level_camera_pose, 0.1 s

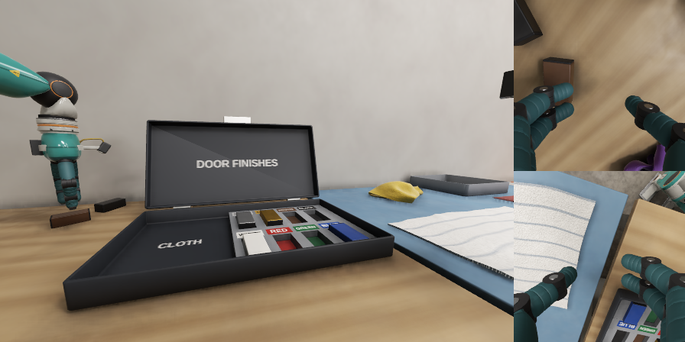R 338 38 193, 0 100 0, -85 0 -53, 46, tips 0 -32 146, 12 31 147, -12 31 147. L -428 117 381, 1 100 0, 77 0 -64, 53, tips 0 36 146, 12 -35 147, -12 -35 147. Base. Camera 190, 0 14 99, 100 0 0
R585510298500600500415500447046t500500500i500500500m500500500 L393529345501600500577500436053t500500500i500500500m500500500 B500500500

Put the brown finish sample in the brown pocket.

Rt500501500 L384530354500600500572500430054i500499500m500499500
